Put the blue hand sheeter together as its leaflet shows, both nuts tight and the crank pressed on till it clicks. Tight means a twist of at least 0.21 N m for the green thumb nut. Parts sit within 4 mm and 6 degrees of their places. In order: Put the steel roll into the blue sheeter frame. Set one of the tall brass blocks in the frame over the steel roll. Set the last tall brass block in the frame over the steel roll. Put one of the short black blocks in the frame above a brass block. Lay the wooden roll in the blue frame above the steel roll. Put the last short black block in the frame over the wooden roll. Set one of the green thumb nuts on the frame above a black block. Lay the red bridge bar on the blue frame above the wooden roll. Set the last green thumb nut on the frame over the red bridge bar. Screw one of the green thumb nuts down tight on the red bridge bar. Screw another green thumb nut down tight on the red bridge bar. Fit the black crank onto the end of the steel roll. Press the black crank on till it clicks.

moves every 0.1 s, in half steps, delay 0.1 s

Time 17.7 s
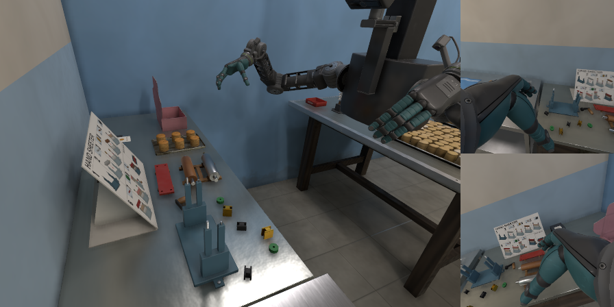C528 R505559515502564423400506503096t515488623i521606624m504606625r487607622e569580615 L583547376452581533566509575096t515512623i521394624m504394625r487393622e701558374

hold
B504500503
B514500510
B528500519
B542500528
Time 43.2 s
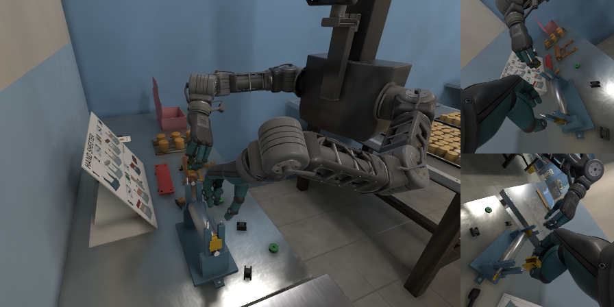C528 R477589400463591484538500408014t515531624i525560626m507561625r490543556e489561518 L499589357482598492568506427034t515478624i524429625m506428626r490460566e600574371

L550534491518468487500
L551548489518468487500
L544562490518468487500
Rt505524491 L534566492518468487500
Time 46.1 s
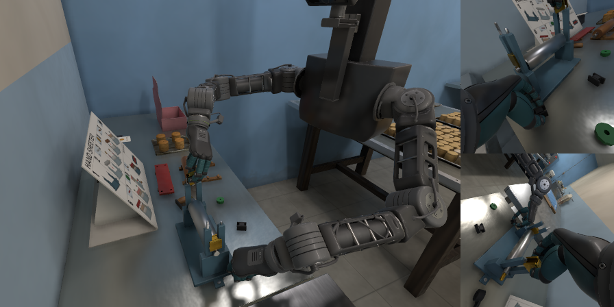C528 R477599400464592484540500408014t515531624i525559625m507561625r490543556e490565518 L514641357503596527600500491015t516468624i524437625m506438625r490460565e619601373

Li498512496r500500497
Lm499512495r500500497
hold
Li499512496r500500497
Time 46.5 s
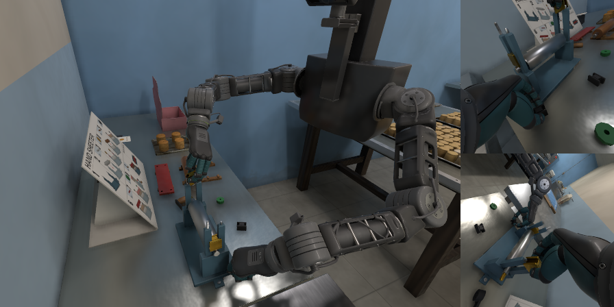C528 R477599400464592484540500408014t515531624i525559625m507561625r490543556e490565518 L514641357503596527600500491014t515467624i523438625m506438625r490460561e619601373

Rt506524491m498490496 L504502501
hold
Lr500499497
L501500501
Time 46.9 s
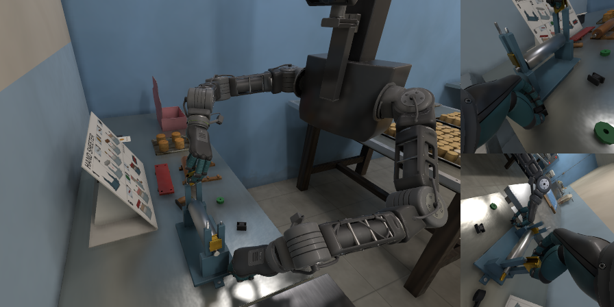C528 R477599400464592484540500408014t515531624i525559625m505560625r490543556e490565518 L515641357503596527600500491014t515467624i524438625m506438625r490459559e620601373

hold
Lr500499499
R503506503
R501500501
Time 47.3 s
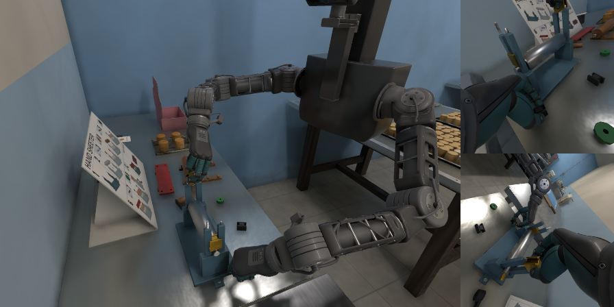C528 R477599400464592484540500408014t515531624i525559625m505560625r490543556e490565518 L515641357503596527600500491014t515467624i524438625m506438625r490458556e620601373

R503494500501500501500
R504490501503498506500 L501500501
R504494501
R503502500
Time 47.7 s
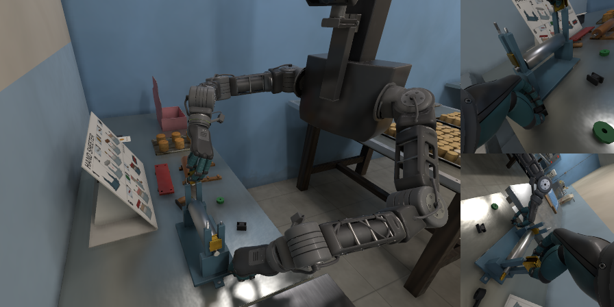C528 R478598400462591485541502409014t517531624i525560626m505560625r490543556e490564517 L515641357503596527600500491014t515467624i524438625m506438625r490458556e620601373

R501512501
R501516501
R501514501
R501514501
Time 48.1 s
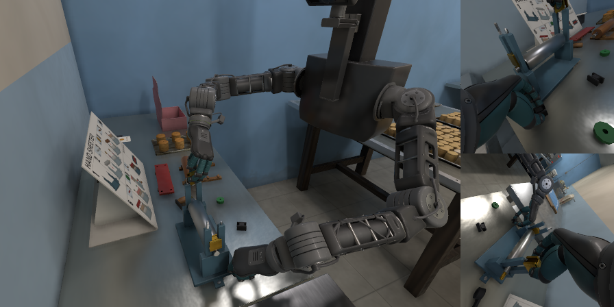C528 R477599400462591485541502409014t516531624i525560625m505560625r490543556e490565518 L515641357503596527600500491014t515467624i524438625m506438625r490458556e620601373

R504512501503500500500
R504512501
Rt503525491i496485495m501492497
R503508503 L503492500500496500500
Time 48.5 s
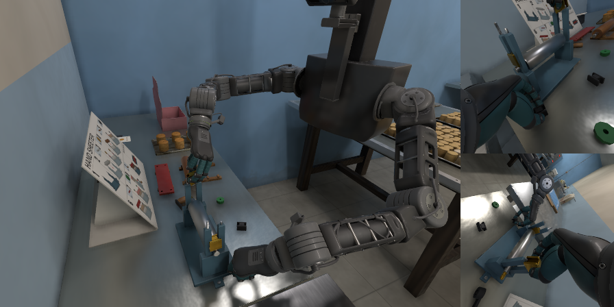C528 R477599400461591485540502409014t516531624i524560626m506560625r490543556e490565517 L515641357503596527600500491014t515467624i524438625m506438625r490458556e620601373

R503498503 L503476500500488500500
R501492501 L503466497500478500500
R501490501 L503466494500468500500
R500488500t503523492i498485494m499491496 L504470493500462500500
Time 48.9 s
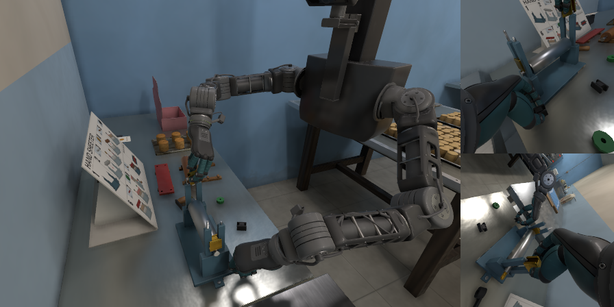C528 R478598400461591486541503409014t516532624i523561626m507561625r490543556e490564517 L515636356499596527600499506014t515467624i524438625m506438625r490458556e624601372

R500488500 L503470494500462500500
R501490499t503522492i498486494 L503470494500462500500
Rt503522492m500492496 L500468494500462500500
Ri498487495 L501468493500460500500
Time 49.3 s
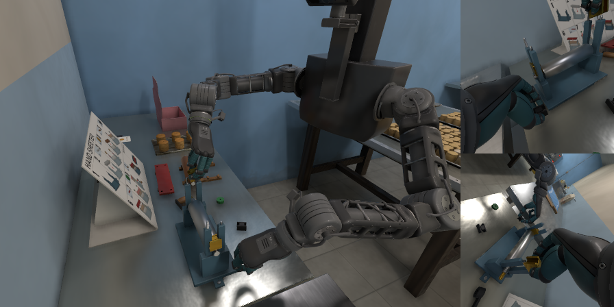C528 R478596400462591486541503409014t516531624i524560626m506560625r490543556e490564517 L515628355491596525593499536014t515467624i524438625m506438625r490458556e629601371

Rt503523491i498486495m499491496 L503470494500460500500
Rt503524491 L503472494500462500500
Ri497485495 L501472496500462500500
L501470496500462500500
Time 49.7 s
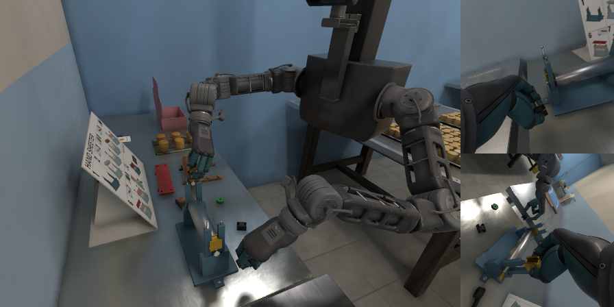C528 R478597400462591486541503409014t516531624i525560626m506561625r490543556e490564517 L515623354485596522581500558014t515467624i524438625m506438625r490458556e630601370

L501470496500462500500
L503470494500462500500t501478492r500499499e489492497
L501470496500462500500
L500470494500460500500
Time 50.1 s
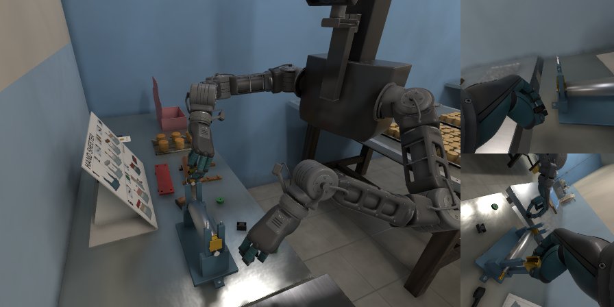C528 R478597400461591486541503409014t516531624i524560626m506561625r490543556e490563517 L516617352479596517562500578014t515467624i524438625m506438625r490457555e628600370

L500470497500462500500
Rt503523491i497486494 L501470496500462500500
L501470496500462500500
L500470494500462500500
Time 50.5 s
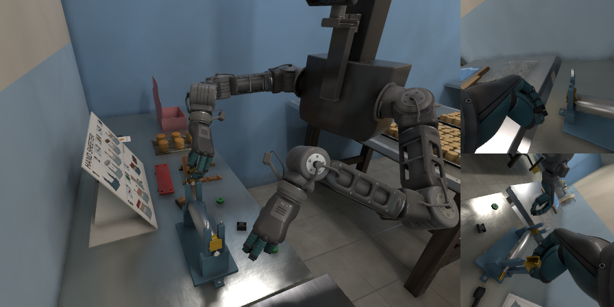C528 R478597400461591486541503409014t516531624i524560626m506560625r490543556e490563517 L516610351475596510538500593014t515467624i524438625m506438625r490457555e622600371

L500472494501462499500
L501470496501460499500
L501470496500460500500
L500470494499462499500
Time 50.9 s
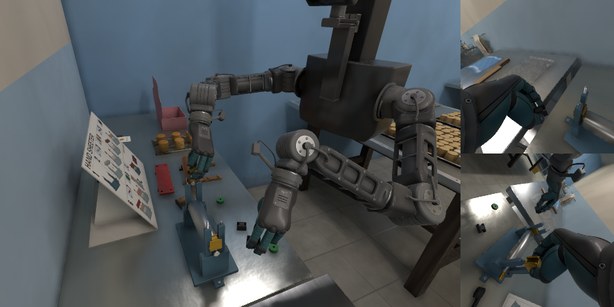C528 R478597400461591486541503409014t516531624i524560626m506561625r490543556e490563517 L516603350472596502507500600014t515467624i524438625m506438625r490457555e615598373

L499472496499462499500
L499472496500462500500
L500470497500462500500e459474507
L501472496500466500500e463472505
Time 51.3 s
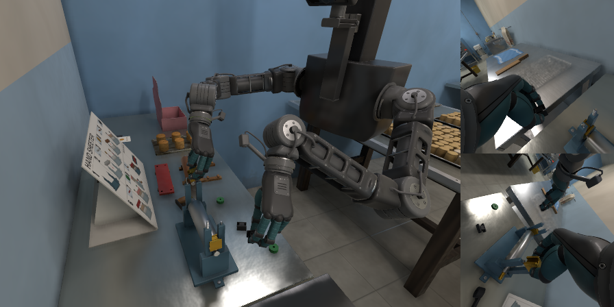C528 R478597400461591486541503409014t516531624i524560626m506560625r490543556e490564517 L516597348473596494479500598014t515467624i524438625m506438625r490457555e606594375

Rt502524491i497485494 L496474499500472500500e477454489
L497482500500476500500e500416460
R500500500 L501484496501478499500e509408458
L506490492501486499500e507442476
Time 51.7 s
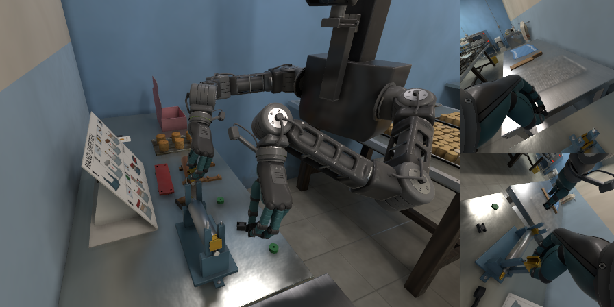C528 R478596400461591486541503409014t515532624i523560626m505561625r490543556e490563517 L516593347475596489463500593014t515467624i524438625m506438625r490457555e604580370

hold
hold
hold
hold
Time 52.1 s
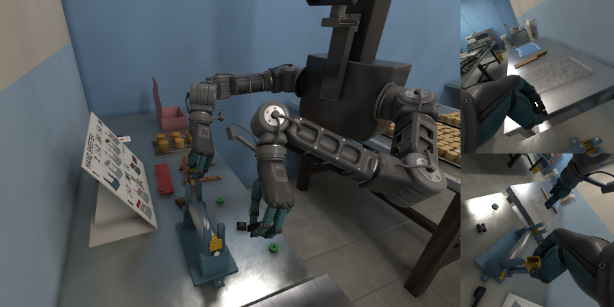C528 R478597400461591486541503409014t515532624i523560626m505561625r490543556e490563517 L516593347475596490462500593014t515467624i524438625m506438625r490457555e605577369

hold
hold
L497500500
hold
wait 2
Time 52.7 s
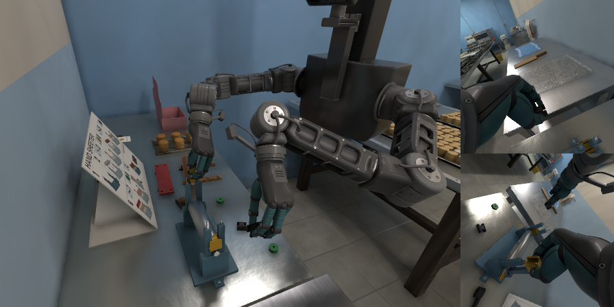C528 R478597400461591486541503409014t515532624i523560626m505561625r490543556e490563517 L516593347475596490463500593014t515467624i524438625m506438625r490457555e604577369

R500502500494500508500
R503504500489500520500
R504506501489500523500
R503506500491498520500t501523492e497502517
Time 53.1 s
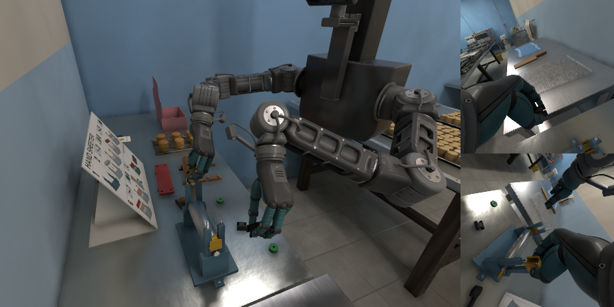C528 R478597400452586481540502408014t515532624i523560626m505561625r490543556e489564520 L516593347475596490463500593014t515467624i524438625m506438625r490457555e604577369

R499508499494498511500
R499510499
R497510497
R497508497t503524491i498486495
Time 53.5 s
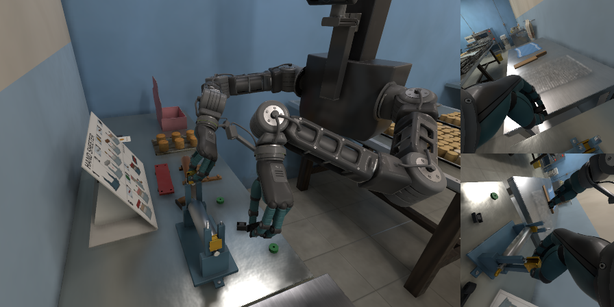C528 R477599400448583478541501409014t514531624i523560625m505561625r490543556e489565521 L516593347475596490463500593014t515467624i524438625m506438625r490457555e604577369

R499508496
R499506496
R499506499
R499508499
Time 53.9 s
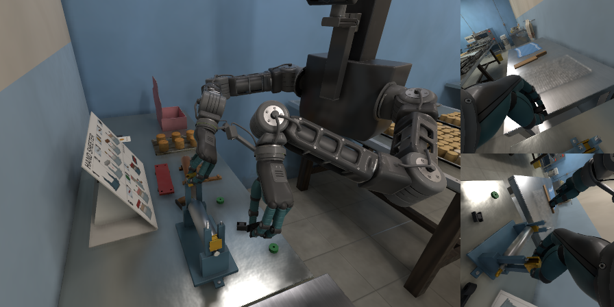C528 R477600399448583478541501409014t514531624i523560625m505561625r490543556e489566521 L516593347475596490463500593014t515467624i524438625m506438625r490457555e604577369

R499512501
R499514501
hold
hold
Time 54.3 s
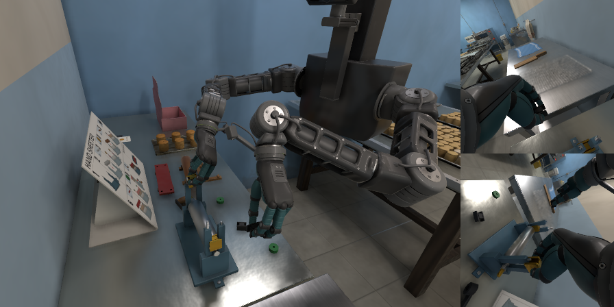C528 R477602399448583478541501409014t514531624i523560626m505561625r490543556e489567521 L516593347475596490463500593014t515467624i524438625m506438625r490457555e604577369

hold
R499506499
R499514499
R500520500 Lt503478491
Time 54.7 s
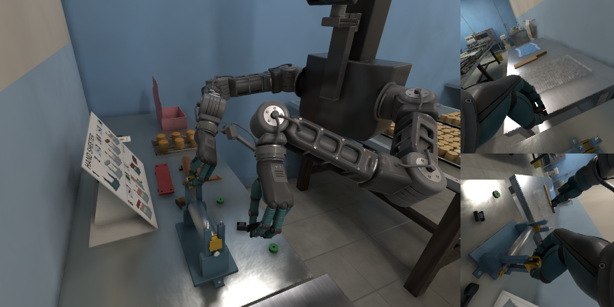C528 R477603399448583478541501409014t514531624i523560626m505561625r490543556e489567521 L516593347475596490463500593014t515467624i524438625m506438625r490457555e604577369

R497518500
R499512499
R499506499
hold
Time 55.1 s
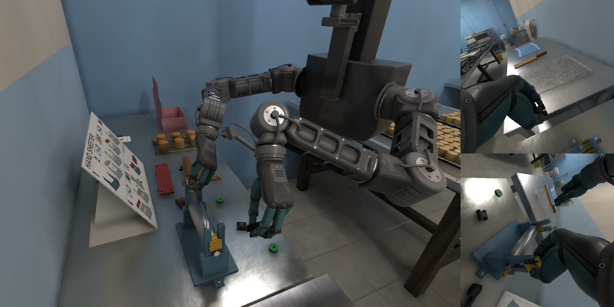C528 R477606399448583478541501409014t514531624i523560626m505560625r490543556e490568521 L516593347475596490463500593014t515467623i524438625m506438625r490457555e604577369

hold
R499522499
R499542499t503523492m500491496e501514501
R499546499e501512501
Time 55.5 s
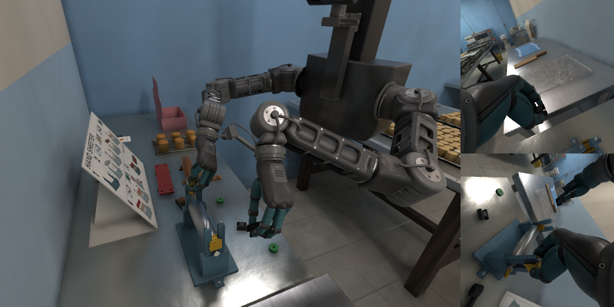C528 R477612400448583478541501409014t515531624i523560626m506560625r490543556e490570521 L516593347475596490463500593014t515467623i524438625m506438625r490457555e604577369

R499530499t502517494i499490496m500493497
R497514500t500506498i500497499m500498499
R499506499t500499500i500501500m500501500
Rt499497500i499504500m500504500
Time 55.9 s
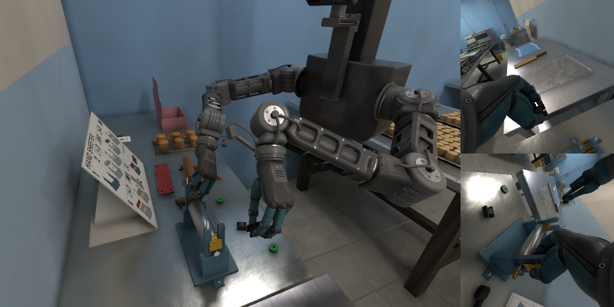C528 R477614399448583478541501409017t515529624i524560625m506561625r490543556e490571521 L516593347475596490463500593014t515467623i524438625m506438625r490457555e604577369

Rt499496500i500506500m499505500
Rt500491500i500513500m500510500r500498504
Rt500494500i500513500r500499505
Ri500512500m501505500r500499506
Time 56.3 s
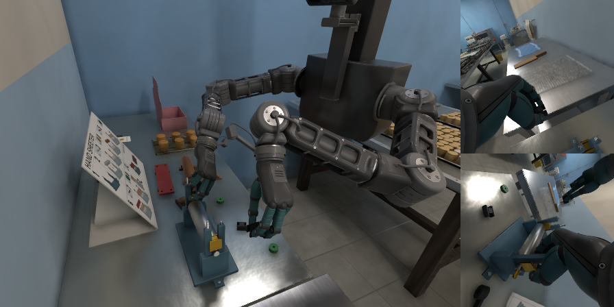C528 R477614399448583478541501409035t515522624i523572625m506571625r490542560e490571521 L516593347475596490463500593014t515467623i524438625m506438625r490457555e604577369

Ri501508500r500499506
Rt500501500r500499505
hold
Ri501501500
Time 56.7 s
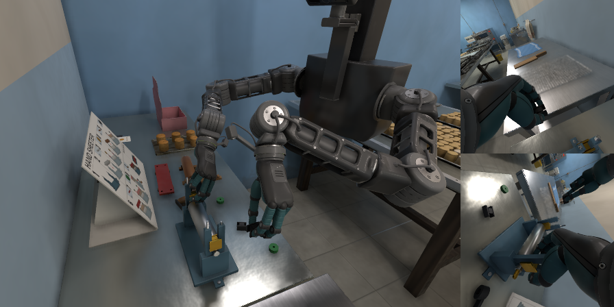C528 R477614399448583478541501409036t515522624i523576625m506571625r490541565e490571521 L516593347475596490463500593014t515467623i524438625m506438625r490457555e604577369

R501498501i501500501
R501474501501502501500i501499501
R504448501500504500500t500492500i500506500m500508500
R524442507494514497500t500487500i500509500m500513500
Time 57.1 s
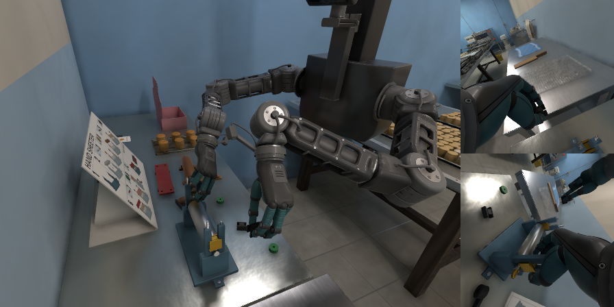C528 R478609400448583478540501408038t515521624i524576626m506573625r490541565e490569521 L516593347475596490463500593014t515467623i524438625m506438625r490457555e604577369

R542454517490524493500i499508500
R542472523489526491500
R530482521490524493500
R521488521492522494500
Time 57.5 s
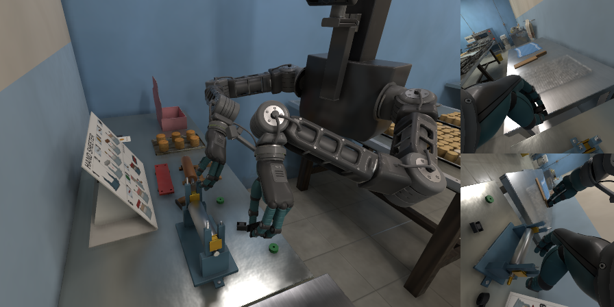C528 R485602404449584482521492403059t515510624i523584626m506584625r490541565e489569525 L516593347475596490463500593014t515467623i524438625m506438625r490457555e604577369

R520488523492522494500
R514496534490526493500
R508504545489530491500
R498510552486532491500e498514547
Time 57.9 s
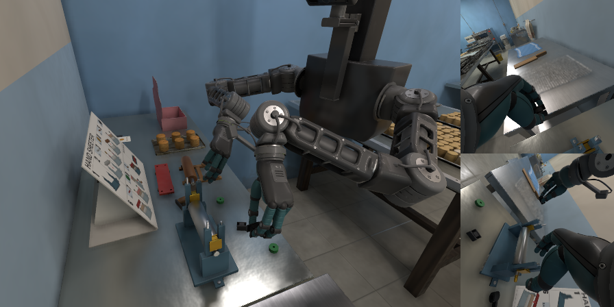C528 R488601411450585485504485401060t515510624i523584626m506584625r490541565e489572530 L516593347475596490463500593014t515467623i524438625m506438625r490457555e604577369

R492514555486532491500
R485518559487532490500
R482522565487534490500
R480524568487534490500
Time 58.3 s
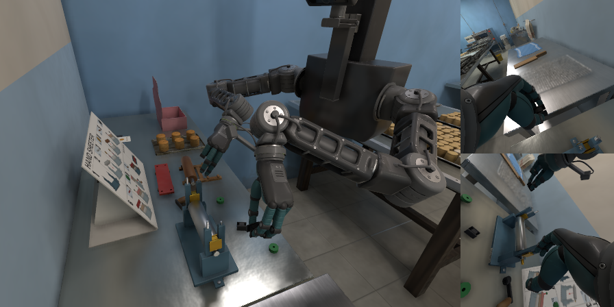C528 R485604423452587488480475405060t515510624i523584626m506584625r490541565e489576541 L516593347475596490463500593014t515467623i524438625m506438625r490457555e604577369

R480524568486534491500
R478524566486536491500
R478526566487536490500
R478524566486534489500
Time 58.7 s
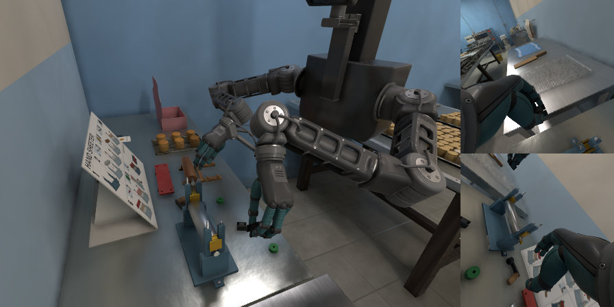C528 R481609437456589490455468417060t515510624i523584626m506584625r490541565e492580552 L516593347475596490463500593014t515467623i524438625m506438625r490457555e604577369

R480524568485534490500e514502554
R478524569486536491500
R477524568487536490500
R478524566487536490500
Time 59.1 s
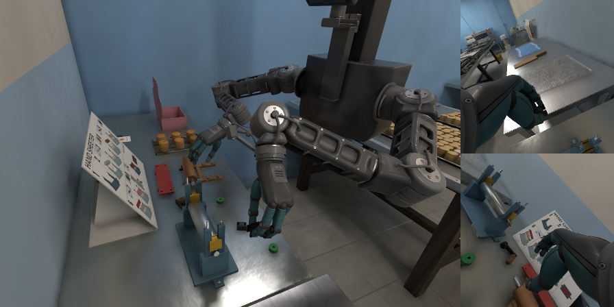C528 R476615453461592491431464437060t515510624i523584626m506584625r490541565e495580563 L516593347475596490463500593014t515467623i524438625m506438625r490457555e604577369

R480524568486534491500
R480524568486534491500
R478524569487536490500
R480522565487534490500
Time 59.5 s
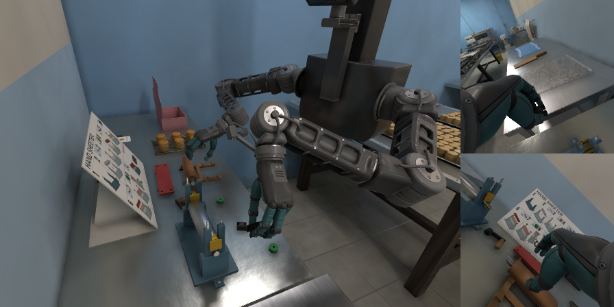C528 R472620468465593491415464461060t515510624i523584626m506584625r490541565e499580572 L516593347475596490463500593014t515467623i524438625m506438625r490457555e604577369

R481520558489530491500
R486514539492520494500
R493506518497510497500
R499502504499504499500
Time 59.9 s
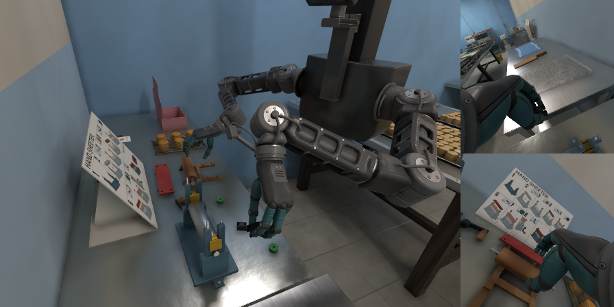C528 R470622475467594491410466473060t515510624i523584626m506584625r490541565e502578578 L516593347475596490463500593014t515467623i524438625m506438625r490457555e604577369

hold
hold
hold
R489520491e496504490
R476540484e494512483
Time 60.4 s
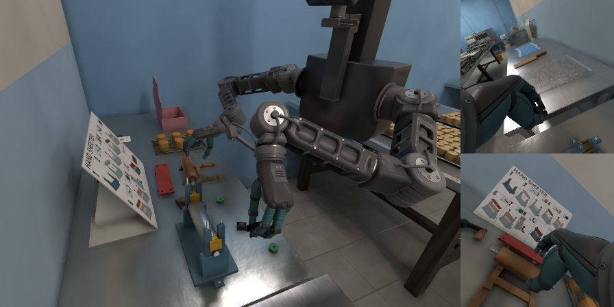C528 R470623475467594491410466474060t515510624i523584626m506584625r490541565e501579577 L516593347475596490463500593014t515467623i524438625m506438625r490457555e604577369

R472548483
R476544487
R482540493
R486534497t500507500i500495500m500494500
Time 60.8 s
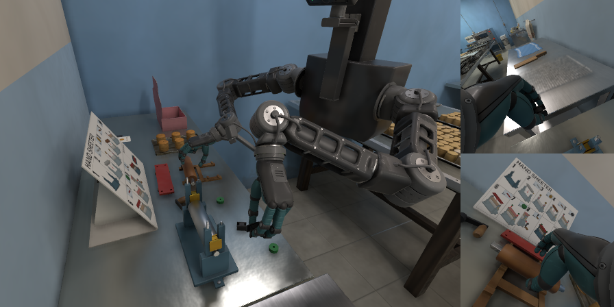C528 R464633471467594491410466474060t515510624i523584626m506584625r490541565e501582574 L516593347475596490463500593014t515467623i524438625m506438625r490457555e604577369

R493524499t500513500i500488500m500488500
R497514497t500513500m500488500
Rt500511500i500488500m500488500
R500502500t501499500i500499500m500499500
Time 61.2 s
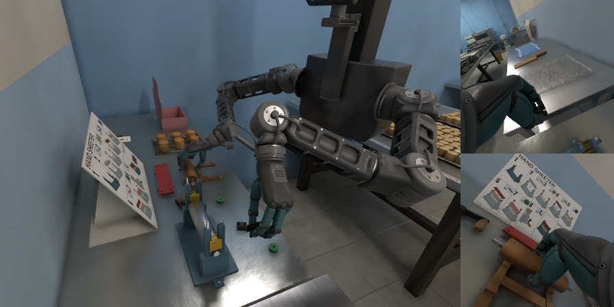C528 R463636471467594491410466474040t514519624i524574626m506574626r490541565e501584573 L516593347475596490463500593014t515467623i524438625m506438625r490457555e604577369

Rt501507499i500496499m500497499r500500499
Rt502517496i499493498m500493497r500500497
Rt502523494i499489497m500489496
Rt502521495r500500497
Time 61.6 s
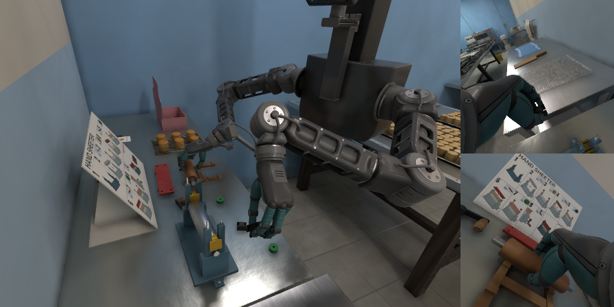C528 R463637471467594491410466474038t515521624i524574625m507574625r490541563e501584573 L516593347475596490463500593014t515467623i524438625m506438625r490457555e604577369

R500496500t502522494i499487497m499487496r500500497 L501498493
R500480500t502522495 L506492463t502479492m500511495
R503458494r500500497 L510482428
R506436469t502523494i499488498m500489497 L512476410
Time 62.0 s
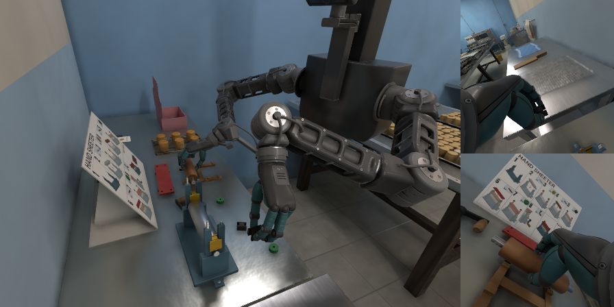C528 R463631471467594491410466474038t515520624i524573625m506573625r490541559e501583573 L517591338475596490463500593014t515467623i524438625m507438625r490457555e605575368

R513424442500498500500r500501497e476500450 L512474407t502480493i498510497
R518418424e471504433 L512478407
R519420422500496500500e472502426 L512478412
R518422424500496500500r500501499e475500421 L509486446
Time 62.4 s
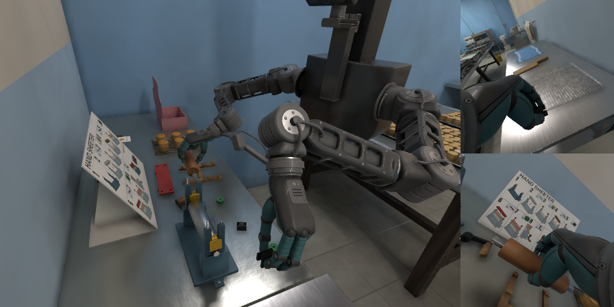C528 R467615455468594490410466472038t515520624i524573625m507573625r490542557e496583561 L519586319475596490463500593014t515468624i524438625m507439625r490457555e607570366

R518422424500496500500e477494416 L503494480m499510496
R518422424
R519422425500496500500
R519424422499496501500
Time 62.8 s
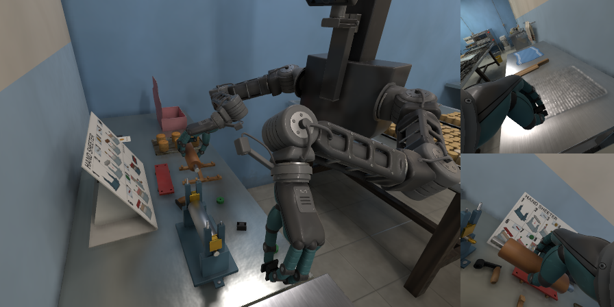C528 R471599439468594489411466469038t515520624i524573625m507573625r490543556e491582543 L519586318475596490463500593014t515468624i524438625m507438625r490457555e607569366

R520428421499496501500
R520438418
R521450412500496500500e504474407
R522466408500496500500e511476408
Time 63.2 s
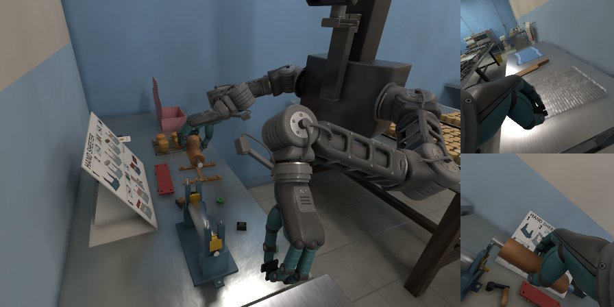C528 R474589424468594489412466468038t515520624i524573625m507573625r490543556e491578524 L519586319475596490463500593014t515468624i524438625m507438625r490457555e607570366

R523478404499496501500e518478407
R526490398499496501500e526484407
R526498396e533486406
R525506394500496500500e539484408
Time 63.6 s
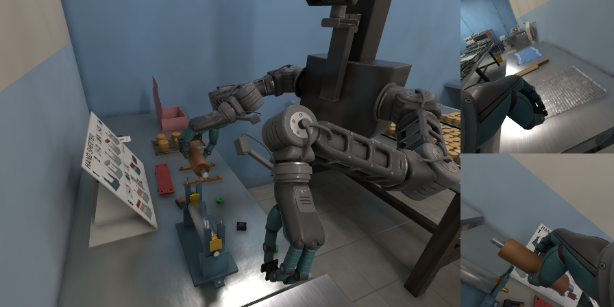C528 R480586400468594488413466466038t515520624i524573625m507573625r490543556e496574504 L519586319475596490463500593014t515468624i524438625m507438625r490457555e607569366

R525506394
R525506397499496501500
R523506407499496501500
R515504438
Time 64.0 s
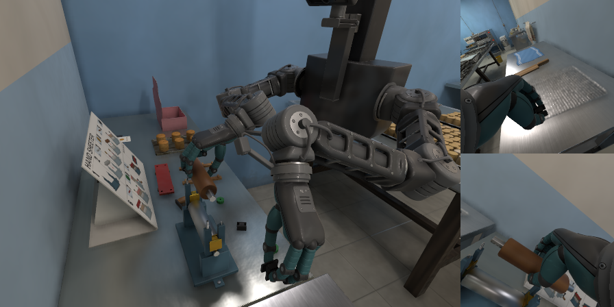C528 R485588380468594488413466463038t515520624i524573625m507573625r490543556e506571486 L519586319475596490463500593014t515468624i524438625m507438625r490457555e607570366

R506500472
hold
R497500500
hold
